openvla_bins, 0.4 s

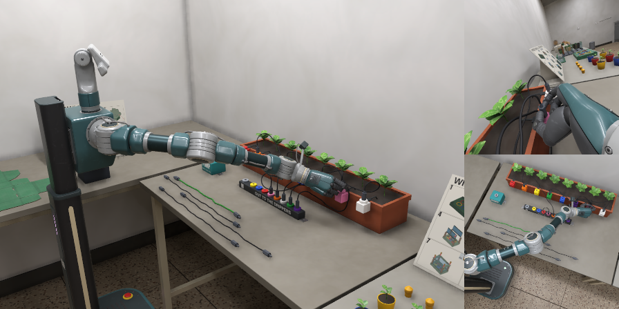R 401 119 1655, 84 35 41, 39 15 -91, 0, tips 22 38 104, 18 60 109, 7 45 63, -10 43 56, -22 42 51. Base. Camera 836, -4 -93 -35

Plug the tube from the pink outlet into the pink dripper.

127 133 132 128 128 128 0 128 127 130 128 127 127 128 128 128 128 128 128 128 128 128 128 128 128
